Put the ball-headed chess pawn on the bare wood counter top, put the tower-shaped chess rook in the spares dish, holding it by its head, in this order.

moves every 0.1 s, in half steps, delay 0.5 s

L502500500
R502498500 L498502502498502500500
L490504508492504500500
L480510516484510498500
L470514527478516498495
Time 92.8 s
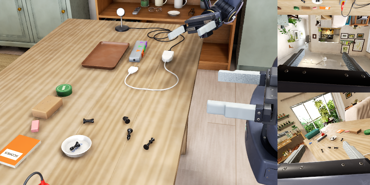C532 R532597484432507427433535566110e608523523 L531577371406507535465495406110e598513399

R500500498 L463518531472518498500
L459522533470520499488
L459522533470522499500
L461522531468520497492
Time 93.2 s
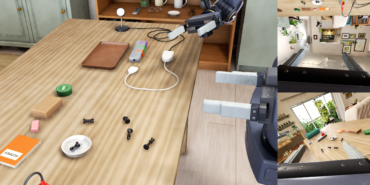C532 R532596484432507427433535566110e608523523 L528578373408510538461489408110e599513399

L459524533468520497500
L459524533468520499493
L459522531468520499500
L459522533468522497492
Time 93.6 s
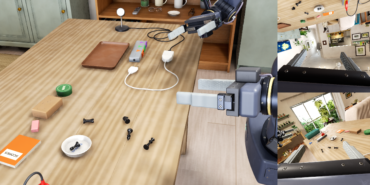C532 R532597484432507427433535566110e608523523 L519583380415521548447471420098e601513394

L459524531468522497500e480498472
L458526529468520499492e474500472
L460524529470520499500
L460524529468520497493
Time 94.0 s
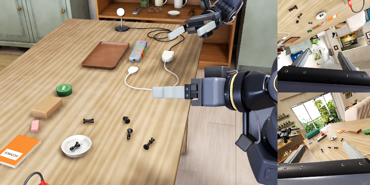C532 R532597484432507427433535566110e608523523 L509588387424535554435454439083e600513388

L460526529468520497500
L460526527468520499492
L460528527468522499500
L460526527470522499493
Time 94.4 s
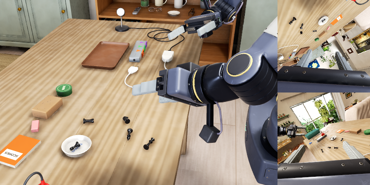C532 R532597484432507427433535566110e608523523 L499595395435552556425443466061e594513381

L462526525470520499500
L464524521470518499500
L464524523470520499492
L462526523470520499500e429526467
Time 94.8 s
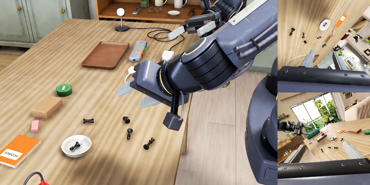C532 R532597484432507427433535566110e608523523 L491600401444565552421440490052e586515371

L460530521468520499492e426524489
L460532521468520499500
L462534517468520499495
L462534517466520499500
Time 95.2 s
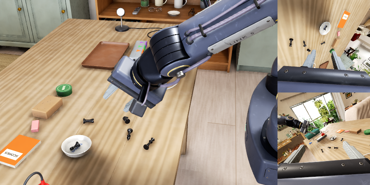C532 R532597484432507427433535566110e608523523 L482606406453576544421441516037e573520360

L464536517468520499500
L464536515468520499500
L466538513468520499500
L468542511468522499500
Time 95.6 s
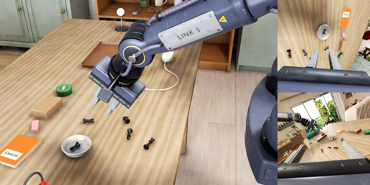C532 R532597484432507427433535566110e608523523 L472613411460586532424450542024e556525359

L470544507470520499500
L476540502474518498500
L484532500478514498500
L492522498486508500500
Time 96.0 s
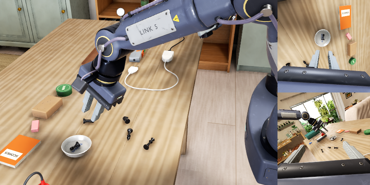C532 R532597484432507427433535566110e608523523 L463623415466593513433466566024e541531366

L498512500492506500500
hold
hold
hold
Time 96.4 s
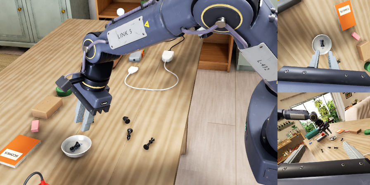C532 R532597484432507427433535566110e608523523 L458632415468595500442481579024e531537373

hold
hold
L504498498
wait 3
L496508500
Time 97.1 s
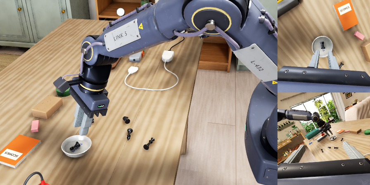C532 R532597484432507427433535566110e608523523 L458633415468595498443483581024e530538375

L492520500500498500500e484516498
L488534498
L486540496500498502500
L488538498500498502500
L492528500500498500497
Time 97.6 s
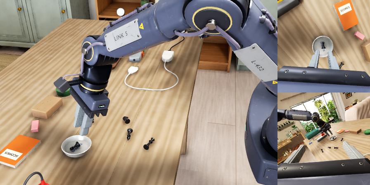C532 R532597484432507427433535566110e608523523 L458634415468595498443483581024e529538375

L494518500
L498510500
L500504500
L502500498500500502497
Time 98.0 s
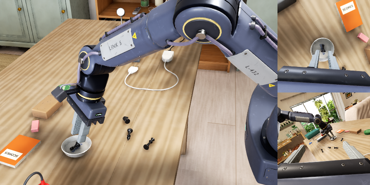C532 R532597484432507427433535566110e608523523 L455641415468595497442483580024e525543376

hold
L502498500500500500497
hold
L502498500502500500497
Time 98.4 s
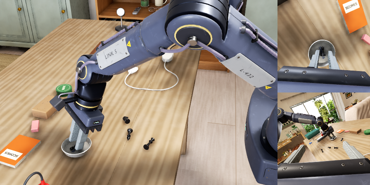C532 R532597484432507427433535566110e608523523 L454645415468595497442483579021e523545377

hold
hold
L504484500
L510466504500502500500
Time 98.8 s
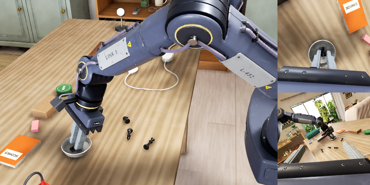C532 R532597484432507427433535566110e608523523 L454645415468595497442483579016e523545377

L526446514498512500500
L544436523498522500500
L567456539500530500500
L579488551500532500500e526478494
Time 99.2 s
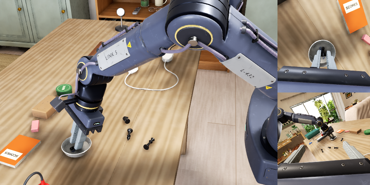C532 R532597484432507427433535566110e608523523 L454645415468595498442482579015e524544376

L573512553500528498500
L563524545500526498500
L540526527500518500500
L524522514500510500500
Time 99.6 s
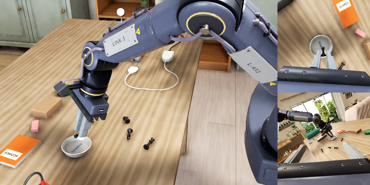C532 R532597484432507427433535566110e608523523 L461633419467595501452482586015e531536374

L510512506
L504502502500502500500
hold
hold
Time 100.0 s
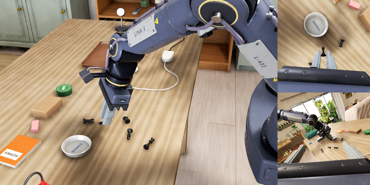C532 R532597484432507427433535566110e608523523 L475636429469595508470483594015e533535375

L498510500
L494522502
L492526504502498500500
L492526502
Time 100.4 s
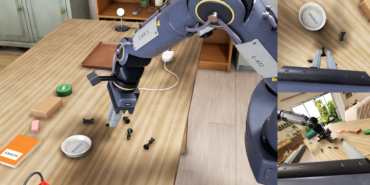C532 R532597484432507427433535566110e608523523 L477639430469595508473483595015e532535376

L494520502
L496512500500500500509
hold
hold
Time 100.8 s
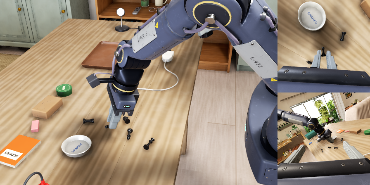C532 R532597484432507427433535566110e608523523 L476643431469595509473483595015e530537377

hold
hold
hold
hold
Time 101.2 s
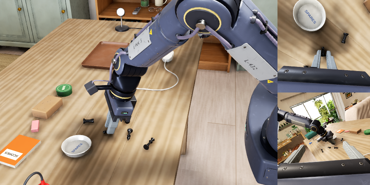C532 R532597484432507427433535566110e608523523 L475646431469595509473482595015e528539378

hold
L504488500
L506472500
L506450502494506500500
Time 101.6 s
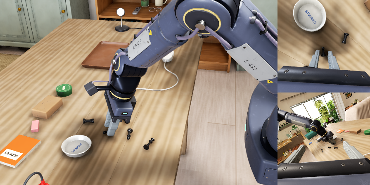C532 R532597484432507427433535566110e608523523 L475646431469595509473482595024e528539378

L500436510490510500500
L485442530486514500500
L471462547484516500500e475518532
L465490551484516500500
L467508547486514502500
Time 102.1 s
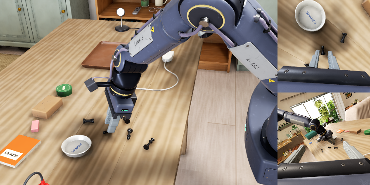C532 R532597484432507427433535566110e608523523 L475640431470595508474484595024e530536377

L479514530490510502500
L488512514494506502500
hold
hold
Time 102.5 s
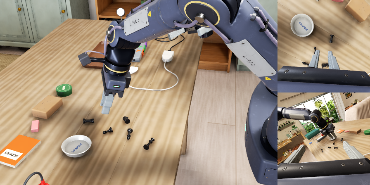C532 R532597484432507427433535566110e608523523 L470632440470595501485495599024e527539383

hold
hold
L496510498
L492522496
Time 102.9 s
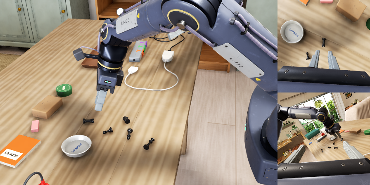C532 R532597484432507427433535566110e608523523 L466635444469595497490500600024e523542389

L488534496500498500500
L488540496500496500500
L488538496
L492530498500500500497
L496518498
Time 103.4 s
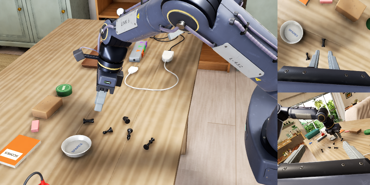C532 R532597484432507427433535566110e608523523 L465636444469595497490500600024e522543389

L498510498
hold
L500500498500498500497
hold
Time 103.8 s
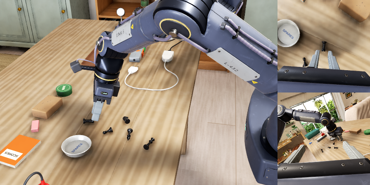C532 R532597484432507427433535566110e608523523 L462646444469595496489500599024e519548392

L502498500500500500497
hold
L502498500500500500497
hold
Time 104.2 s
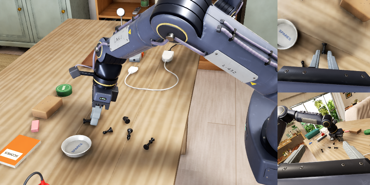C532 R532597484432507427433535566110e608523523 L462647443469595496488500599019e518549392

L502500500502500500497
hold
hold
L504486498
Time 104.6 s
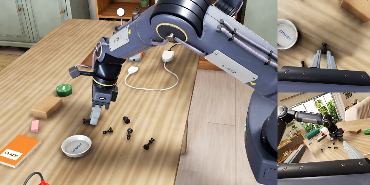C532 R532597484432507427433535566110e608523523 L462647444469595496488500599013e518549392

L506470496498502500500
L508448488500506502500e516478476
L508434474500512500500
L503442446500516500500
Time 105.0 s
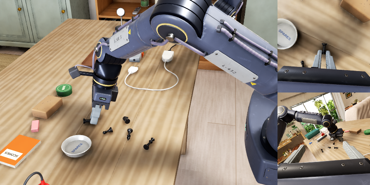C532 R532597484432507427433535566110e608523523 L462647444469595497488499599012e518549392

L497462428500518500500
L493480414500518500500
L493494414500518500500
L491506422500516500500
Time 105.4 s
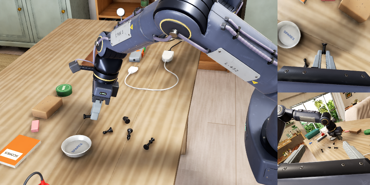C532 R532597484432507427433535566110e608523523 L463639442469595498491500600012e522544386

L491514434498514500500
L495516456498510500500
L500514478e498510482
L502506492500502500500
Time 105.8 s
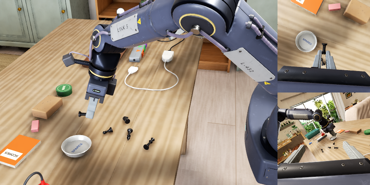C532 R532597484432507427433535566110e608523523 L462632426469595502505500600012e528539373

L502502498
hold
hold
L498506500
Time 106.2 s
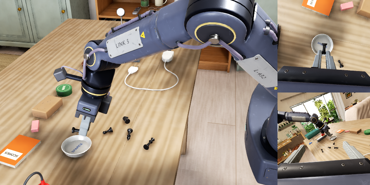C532 R532597484432507427433535566110e608523523 L460635414469595504514501599012e530540366

L494516502
L492528502
L490534502
L492530502502500500500
L494522502
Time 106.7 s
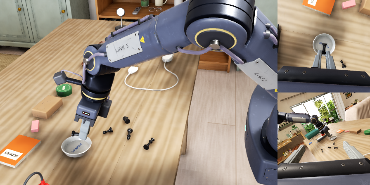C532 R532597484432507427433535566110e608523523 L460636413469595504515501599012e529541366

L496516498
L498508500500498502507
L500504500
L502500500500500500500
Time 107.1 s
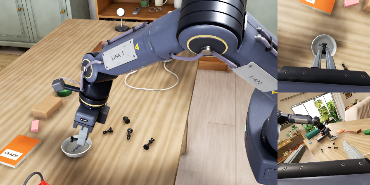C532 R532597484432507427433535566110e608523523 L458643414470595505515500599012e525545367

hold
L502498500
hold
hold
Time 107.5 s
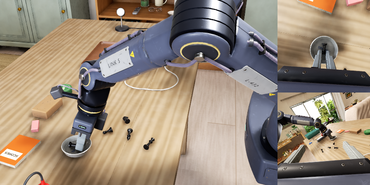C532 R532597484432507427433535566110e608523523 L457646414469595505514500599012e524546368

L504482500
L508464498500500500511
L516436496
L522416494500500500540
L534404489500500500540
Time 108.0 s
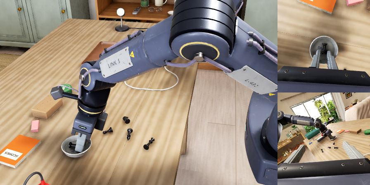C532 R532597484432507427433535566110e608523523 L457646414469595505514500599019e524546368

L544410481500500500540e562456477
L550420477500500500540
L550440475500500500540
L538462481500500500540
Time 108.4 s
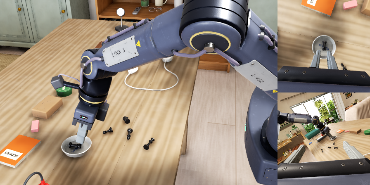C532 R532597484432507427433535566110e608523523 L460633413469595505514500599019e531539366

L526480488500500500540
L512492494500500498540
L506496498500500498540
L502500500500500500537
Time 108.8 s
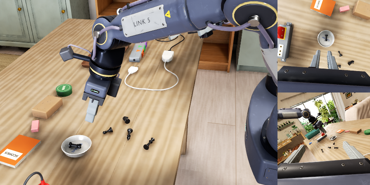C532 R532597484432507427433535566110e608523523 L471615408468595505514500599042e545530362

hold
hold
L502498500
hold
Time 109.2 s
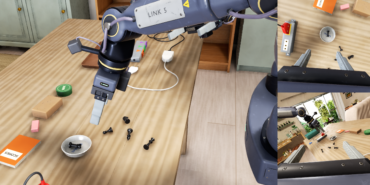C532 R532597484432507427433535566110e608523523 L473613407469595505514500599087e549528361

hold
hold
hold
hold
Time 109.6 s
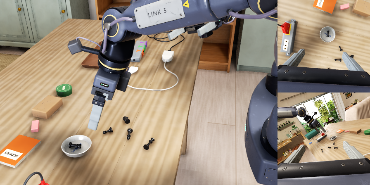C532 R532597484432507427433535566110e608523523 L473614407469595505514500599110e549528361

hold
hold
hold
hold
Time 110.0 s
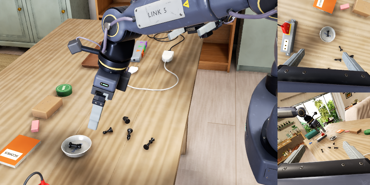C532 R532597484432507427433535566110e608523523 L473613407469595505514500599110e549528361

hold
hold
hold
hold
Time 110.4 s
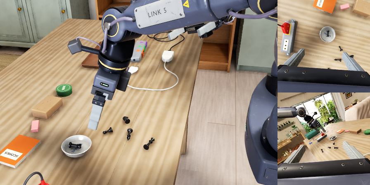C532 R532597484432507427433535566110e608523523 L473613407469595505514500599110e549528361

done
